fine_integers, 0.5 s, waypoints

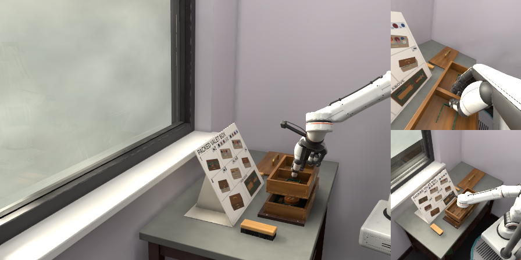R 451 154 127, 25 6 -97, 21 -98 -1, 6, tips 21 53 176, 34 80 178, 9 81 177, -14 61 80, -31 59 72. Base. Camera -90 1534 703, 58 -77 -27, -80 -60 1
45072,15354,12698,-30659,-3314,-3951,634,2145,5274,17572,3357,8019,17783,890,8056,17736,-1415,6118,7968,-3097,5940,7235,0,0,0

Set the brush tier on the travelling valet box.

45012,15246,11599,-30891,-3280,-4178,0,2436,7431,16749,3135,6875,17368,810,6958,17212,-1452,6086,7974,-3024,5896,7281,0,0,0
